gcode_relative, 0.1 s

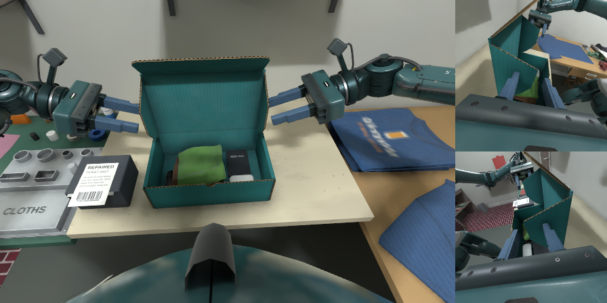R 481 -124 207, -1 94 -34, 100 1 0, 48. L 472 167 207, 4 -94 -34, -100 -4 1, 48. Base. Head -3 48. Camera 108 -4 497, 67 -4 -74, -5 -100 0

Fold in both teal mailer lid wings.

T1 G91 G1 X4.6 Y-1.1 Z1.5 A0.1 B0.0 C0.7 S48.2
T2 G91 G1 X4.8 Y1.7 Z0.1 A-0.1 B-0.1 C-0.7 S48.2
